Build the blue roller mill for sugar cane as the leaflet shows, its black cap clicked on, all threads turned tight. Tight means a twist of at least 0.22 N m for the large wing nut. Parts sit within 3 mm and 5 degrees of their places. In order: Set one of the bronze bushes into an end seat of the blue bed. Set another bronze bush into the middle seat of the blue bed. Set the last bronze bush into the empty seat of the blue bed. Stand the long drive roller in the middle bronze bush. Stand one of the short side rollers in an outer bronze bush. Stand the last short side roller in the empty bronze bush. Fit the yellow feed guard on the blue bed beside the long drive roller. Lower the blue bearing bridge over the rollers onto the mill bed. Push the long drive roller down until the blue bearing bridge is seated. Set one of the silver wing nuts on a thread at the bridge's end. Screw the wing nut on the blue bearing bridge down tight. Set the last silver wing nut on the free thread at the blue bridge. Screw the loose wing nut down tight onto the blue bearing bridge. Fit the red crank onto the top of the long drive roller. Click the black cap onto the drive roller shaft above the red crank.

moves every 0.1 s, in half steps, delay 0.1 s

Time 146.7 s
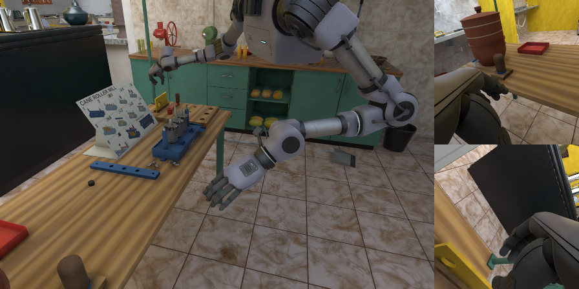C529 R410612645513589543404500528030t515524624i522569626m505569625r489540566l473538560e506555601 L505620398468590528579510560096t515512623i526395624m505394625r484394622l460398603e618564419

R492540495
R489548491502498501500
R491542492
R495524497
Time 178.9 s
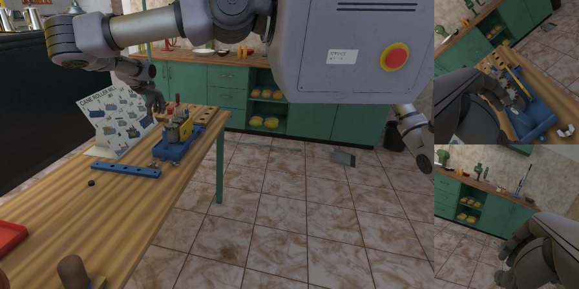C529 R644582500486592538542471586014t515532624i522561625m505561625r489540566l473538560e643589391 L437602495502600499465499406055t515488624i524418625m505419626r486418622l465418609e421522399

L484518495500498500500
L467540489502496501500
L451558483502496501500
L443566481501494503500
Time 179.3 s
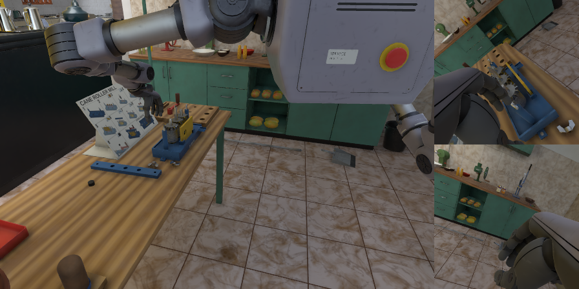C529 R644582500486592538542471586014t515532624i522561625m505561625r489540566l473538560e643589391 L433607494501600499466500406055t515488624i524418625m505419626r486418622l465418609e423530396

L439570480501494503500
L437574479501494503500
L437574479501494503500
L435574480501492503500
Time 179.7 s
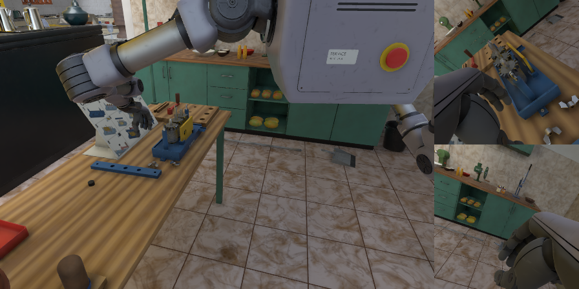C529 R644582500486592538542471586014t515532624i522561625m505561625r489540566l473538560e643589391 L418624489500600500470500404055t515488624i524418625m505419626r486418622l465418609e428545394

L435574480501492503500
L435574480500494504500
L442566483501494506500
L450558482
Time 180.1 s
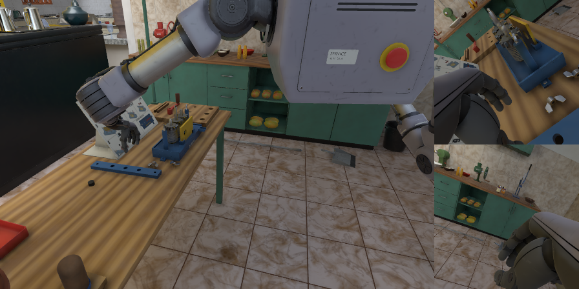C529 R644582500486592538542471586014t515532624i522561625m505561625r489540566l473538560e643589391 L407638485499600500474500403055t515488624i524418625m505419626r486418622l465418609e435556399

L459546486501496503500
L470534491
L482518495
L494508498
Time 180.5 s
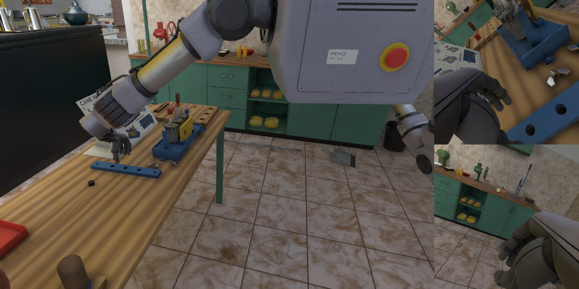C529 R644582500486592538542471586014t515532624i522561625m505561625r489540566l473538560e643589391 L399646483498600501477500403055t515488624i524418625m505419626r486418622l465418609e438560405

L498500499
hold
L501502498500498500500
L507516497
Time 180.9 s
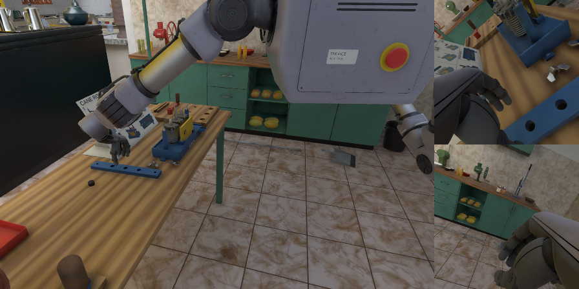C529 R644582500486592538542471586014t515532624i522561625m505561625r489540566l473538560e643589391 L399647483498600501477500403055t515488624i524418625m505419626r486418622l465418609e438560405

L515532495
L517540496499500502500
L514540497
L507536497
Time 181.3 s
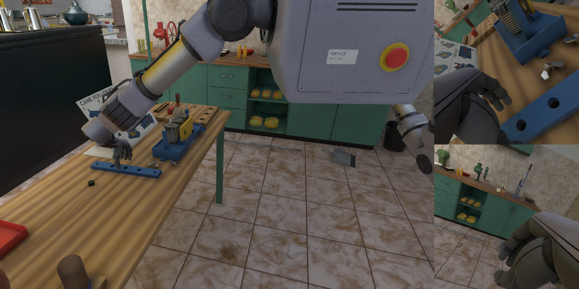C529 R644582500486592538542471586014t515532624i522561625m505561625r489540566l473538560e643589391 L402653482497600500477500403055t515488624i524418625m505419626r486418622l465418609e442564408

L501530498500498500500
L500518500
hold
hold
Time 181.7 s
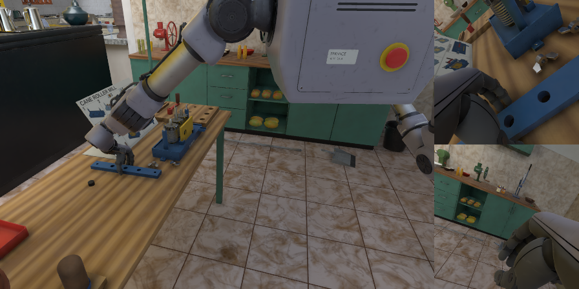C529 R644582500486592538542471586014t515532624i522561625m505561625r489540566l473538560e643589391 L402658482497600500478500402055t515488624i524418625m505419626r486418622l465418609e444566411

hold
hold
L500504500
L500506500
L502508501
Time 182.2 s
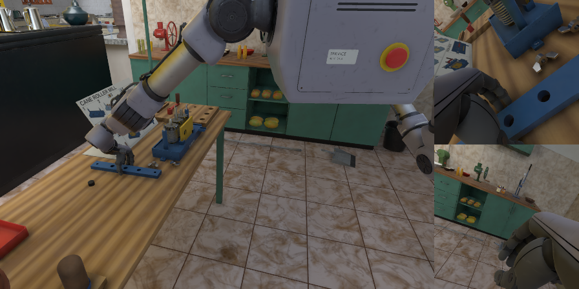C529 R644582500486592538542471586014t515532624i522561625m505561625r489540566l473538560e643589391 L402659481497600500478500402055t515488624i524418625m505419626r486418622l465418609e445566412

L502508501
L500500500m500499500
hold
hold
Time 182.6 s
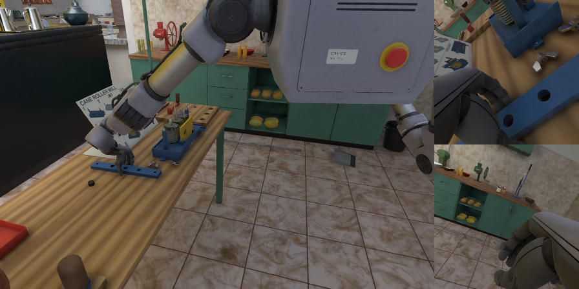C529 R644582500486592538542471586014t515532624i522561625m505561625r489540566l473538560e643589391 L402659482497600500478500402055t515489624i524418625m505419625r486418622l465418609e445566412

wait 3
Lt500496500i500503500m500504500r500503500l501504500
Lt500495500i500505500m500505500r500505500l501505500
Lt500495500m500505500l501505500
Lt500496500i500505500m500505500r500505500l501505500
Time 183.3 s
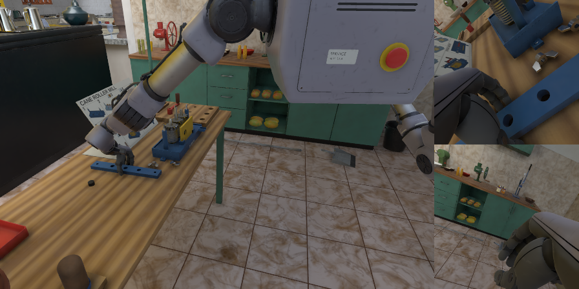C529 R644582500486592538542471586014t515532624i522561625m505561625r489540566l473538560e643589391 L402659482497600500478500402047t515484624i523422625m505423625r486422622l466423609e445566413

Lt500496500i500505500m500505500r500505500l501505500
Lt500496500m500505500r500505500l501505500
Lt500496500i500505500m500500499r500505500l501505500
Lt500495499i500502499m500502499r500501500
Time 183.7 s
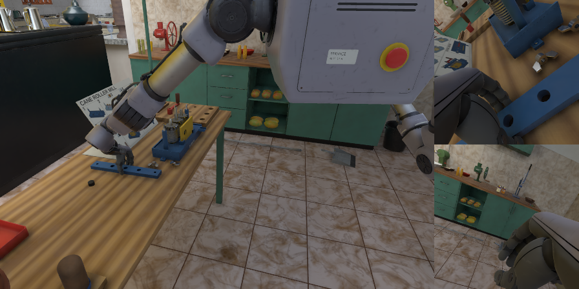C529 R644582500486592538542471586014t515532624i522561625m505561625r489540566l473538560e643589391 L402659482497600500478500402042t515482625i523426625m505426626r487426622l467428609e445566413

Lt501482496i499508498m500505498r500503499
Lt502470492i499514497m500509498r500504499
Lt503467489i499517496m500511497r500505499
Lt503467490i499518496l500501500
L500500500m500512498
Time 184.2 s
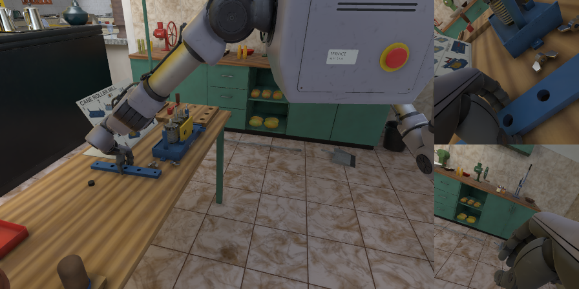C529 R644582500486592538542471586014t515532624i522561625m505561625r489540566l473538560e643589391 L402659482497600500478500402038t515480624i523427625m505427626r487426622l467432609e445566413

Lr500506499
Lm500512497l500501500
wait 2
L500496500
L500492500
L500488500
L499482502
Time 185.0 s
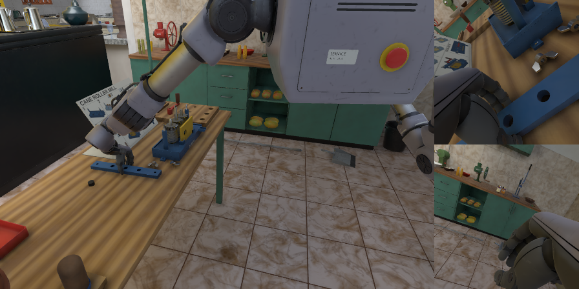C529 R644582500486592538542471586014t515532624i522561625m505561625r489540566l473538560e643589391 L403659481497600500478499402038t515480624i523427625m505427626r487426622l468432609e444566411

L495476504t504466489m500511497
L492468505
L492462505
L495452504
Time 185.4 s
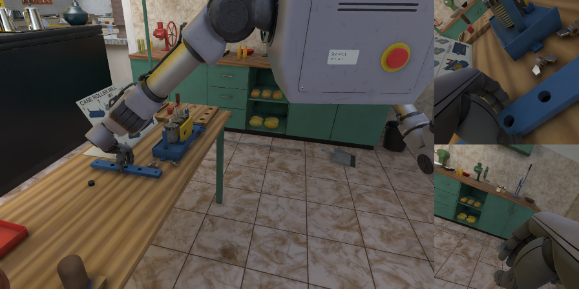C529 R645582500486592538542471586014t515532624i522561625m505561625r489540566l473538560e643589391 L403656481497600500478499402038t515480624i523427625m505427626r487426622l468432609e442564407

L498462503
L495476504
L496490502
hold
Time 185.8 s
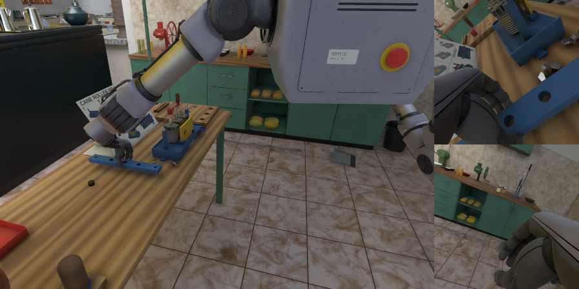C529 R645582500486592538542471586014t515532624i522561625m505561625r489540566l473538560e643589391 L403651481497600500478499402038t515480624i523427625m505427626r487427622l468432609e440562404

L496486502
L498466503500498500500
L505442508500494500500
L522422518500486500500
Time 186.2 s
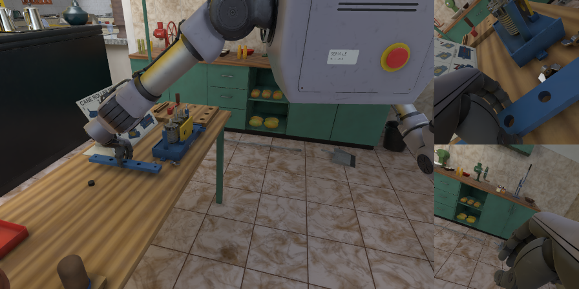C529 R645582500486592538542471586014t515532624i522561625m505561625r489540566l473538560e643589391 L403648482497600500479499402038t515480624i523427625m505427626r487427622l468432609e438560399

L541416528501476498500
L557412536502470497500
L565408539504466498500
L564406541504464498500
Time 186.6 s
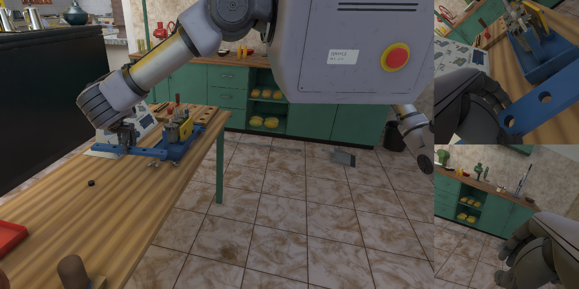C529 R645582500486592538542471586014t515532624i522561625m505561625r489540566l473538560e643589391 L412632487497600499497499400038t515480624i523427625m505427626r487427622l468432609e433552390

L563406540502464497500
L560410540502464497500
L561408541501464498500
L558416544501464498500
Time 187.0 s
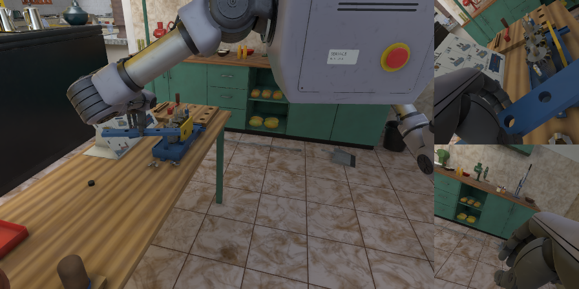C529 R644582500486592538542471586014t515532624i522561625m505561625r489540566l473538560e643589391 L425615494498600500523500403038t515480625i523427625m505427626r487427622l468432609e432552390

L554422546503464499500
L548434552503462499500
L543446556501462498500
L537458561501462498500
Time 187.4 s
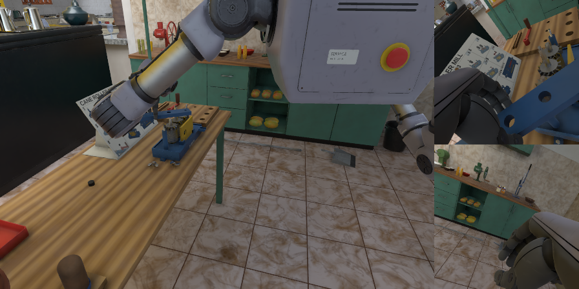C529 R645582500486592538542471586014t515532624i522561625m505561625r489540566l473538560e643589391 L437601504499600501551501414038t516480625i523427625m505427626r487427622l468432609e447570402

L532468565500462500500
L527482569500462500500
L523492572502464501500
L518498576502464501500
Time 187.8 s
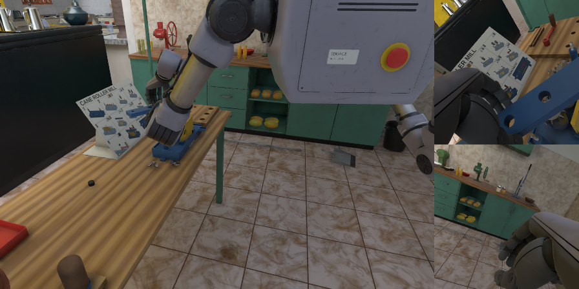C529 R645582500486592538542471586014t515532624i522561625m505561625r489540566l473538560e643589391 L443598518500600501572501431038t516480625i523427625m505427626r487427622l468432609e471581424

L517502577502464501500
L518504580502464501500
L516504579502464501500
L516502576503464499500
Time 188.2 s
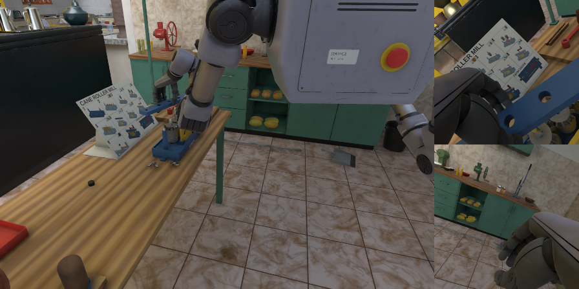C529 R645582500486592538542471586014t515532624i522561625m505561625r489540566l473538560e643589391 L447601531499600501586501449038t515480625i523427625m505427626r487427622l468432609e486577444

L514500571503466499500
L511498557502474501500
L508496543502482501500
L504494524502490501500
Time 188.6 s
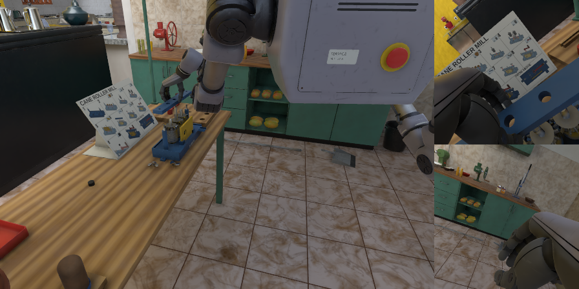C529 R645582500486592538542471586014t515532624i522561625m505561625r489540566l473538560e643589391 L449603544499600502595502469038t516480625i523427625m505427626r487427622l468432609e493567457

hold
Lt502467489m500511496
hold
hold
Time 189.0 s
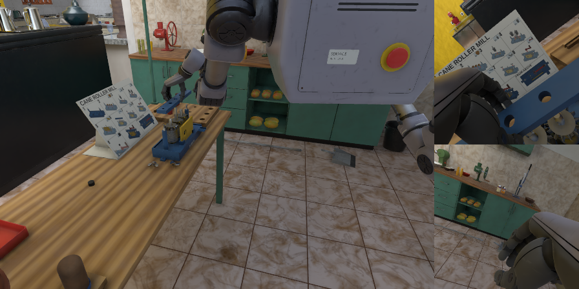C529 R644582500486592538542471586014t515532624i522561625m505561625r489540566l473538560e643589391 L450603545499600502596502472038t515480625i523427625m505427626r487427622l468432609e494566458

hold
L495488504
L494486506
L496486507
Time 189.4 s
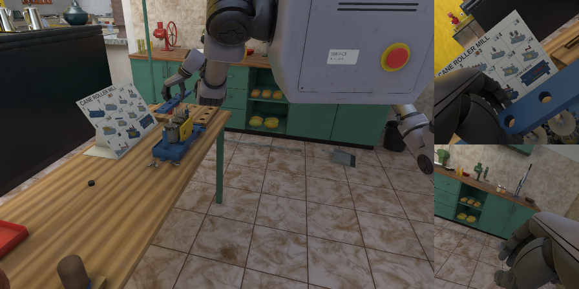C529 R645582500486592538542471586014t515532624i522561625m505561625r489540566l473538560e643589391 L450603545499600502596502472038t515480624i523427625m505427626r487427622l468432609e493566458

hold
hold
hold
L499500497503500499500
L501512491506500499500
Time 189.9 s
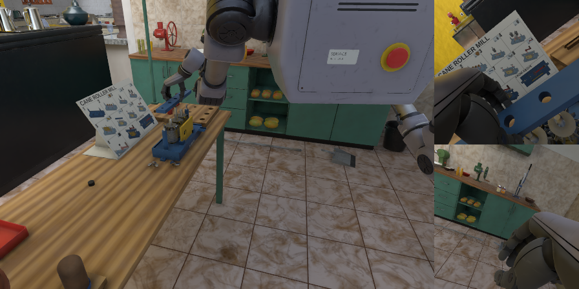C529 R644582500486592538542471586014t515532624i522561625m505561625r489540566l473538560e643589391 L450603546499600503596502472038t515480624i523427625m505427626r487427622l468432609e493567458

L499520490
L499518497
L497516505
L500518504
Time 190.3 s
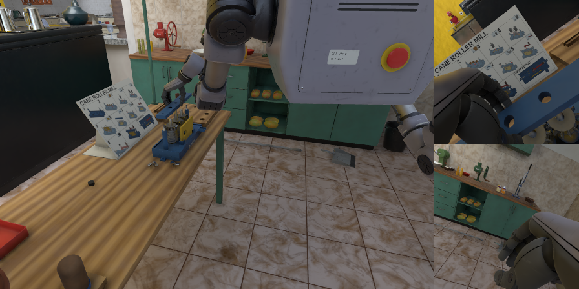C529 R644582500486592538542471586014t515532624i522561625m505561625r489540566l473538560e643589391 L450609544499600505596502472038t515480624i523427625m505427626r487427622l468432609e493569455

L499520502
L500524500
L501526498
hold
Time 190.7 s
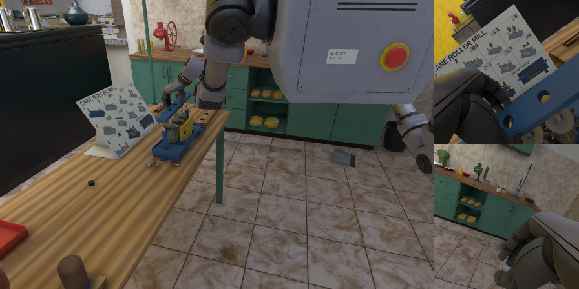C529 R644583500486592537542471586014t515532624i522561625m505561625r489540566l473538560e643589391 L450615544499600505596502472038t514480624i523427625m505427625r487427622l468432609e494569455

hold
L496506500500500500500t503476491i499513497m500509499r500503500l501502500
L500506493t501491497i499511497m500511497l501506500
L501502491m500513497r500503500l501506500
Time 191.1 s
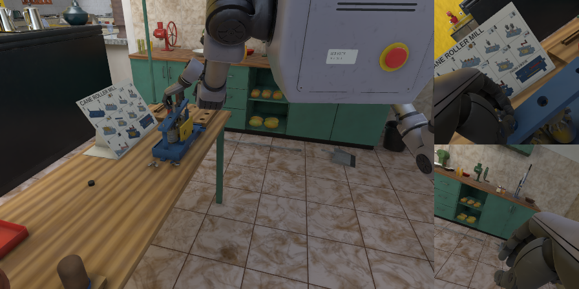C529 R644582501486592538542471586014t515532624i522561625m505561625r489540566l473538560e643589391 L449613546499600506596503472000t517453617i521443622m505434624r487432621l468433609e494569455

Lt500492497i499509497m500516495r500503500l501506500
Lt500490496l501504500
Lt501488495i499508497r500503500l501504500
Lt501487495i499509497m500514495
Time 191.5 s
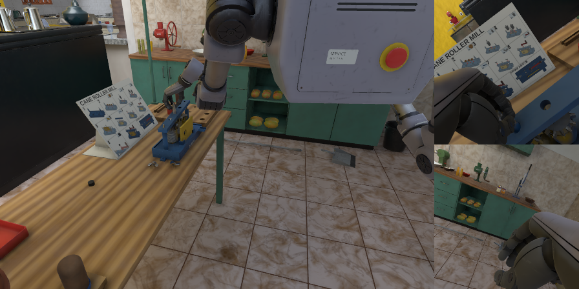C529 R644582500486592538542471586014t515532624i522561625m505561625r489540566l473538560e643589391 L450613545499600506596503472000t517455619i521445622m505436625r488435621l469440609e494569455

L499492497500500500500r500503499
Lt501486494m500515494r500503499l500502500
Lt501485493i499510496m500516493l500502500
L498498499t501484493i499510496m500516493r500501500l501502500
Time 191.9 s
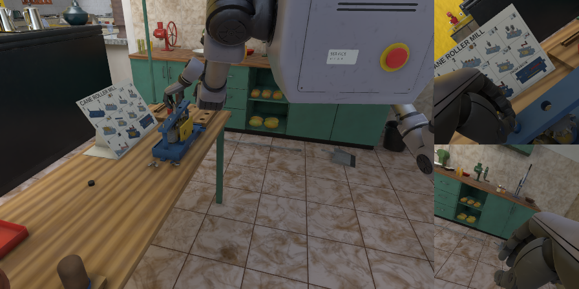C529 R644582500486592538542471586014t515532624i522561625m505561625r489540566l473538560e643589391 L450612545499600507596503471000t517455620i521446623m505436626r488439620l470443609e494569455

hold
L500492500500500500500i499510496m500516493r500501500l500501500
Lt501483492m500517493l500501500
Lm500518492l500501500
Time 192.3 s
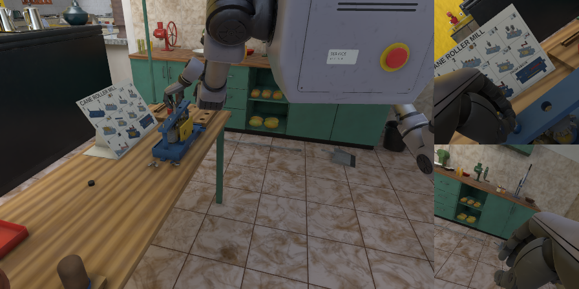C529 R644582500486592538542471586014t515532624i522561625m505561625r489540566l473538560e643589391 L450612545499600507596503471000t516456621i521447623m505437627r488440620l470444609e494569455

Lt501483491l500502500
L497502501t500485492i499509496m500514494
Lt500494497i500503499m500508497l500501500
Lt500502500i500498501m500499500l500499500
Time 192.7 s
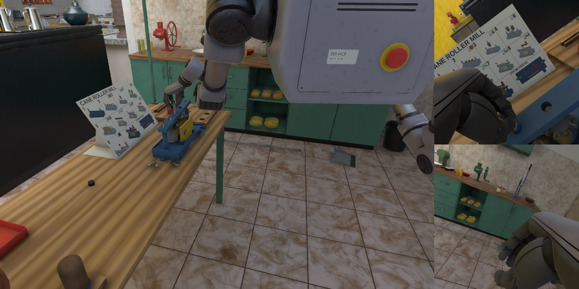C529 R644582500486592538542471586014t515532624i522561625m505561625r489540566l473538560e643589391 L450612546499600507596503471000t516456620i521447623m505437627r488440620l471446609e494569455

Lt500502500i500497501r500499500l500498500
Lt500502500i500497501m500499500r500498500l499497500
Lt500502500i500497500m500499500
Lt500502500i500497500m500498500r500497500l499497500
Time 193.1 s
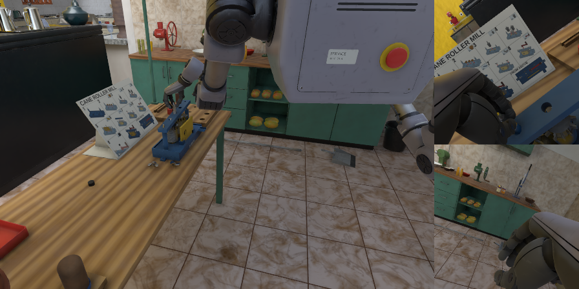C529 R644582500486592538542471586014t515532624i522561625m505561625r489540566l473538560e643589391 L450612546499600507596503471004t516459621i521445624m505435627r488439620l470443609e494569455

Lt499507501i501492500m500495499r499494501l499494500
Lt499513503i501486501m500494499r499490501l498489500
Lt499517503i502481501m500492499r499488501l498490500
Lt500517502i501485501m500491499r499488501l497486500
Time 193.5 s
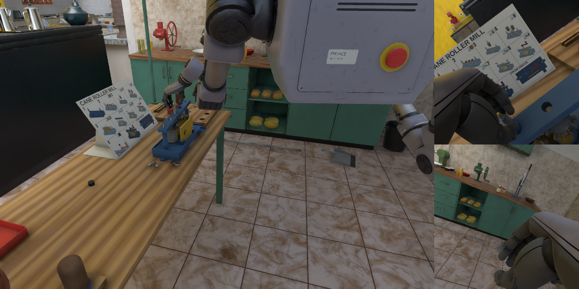C529 R644582500486592538542471586014t515532624i522561625m505561625r489540566l473538560e643589391 L450612545499600507596503471026t515470623i522431625m505429626r487429621l468434609e494569455

Lt500516501i501488500m500490499r499487501l497488500
Lt500514501i501491501m500490500r499487500l497488500
Lm500494500r499492500
Li500497500r500497500l499494500
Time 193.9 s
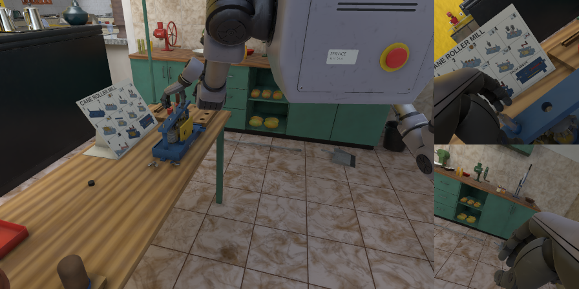C529 R644582500486592538542471586014t515532624i522561625m505561625r489540566l473538560e643589391 L450612545499600507596503471056t515488624i524417626m505417626r486414622l465420610e494569455

Lr500501500
Lr500502500
Lr500502500
hold
L499498497496498495500
L499494494494496487500
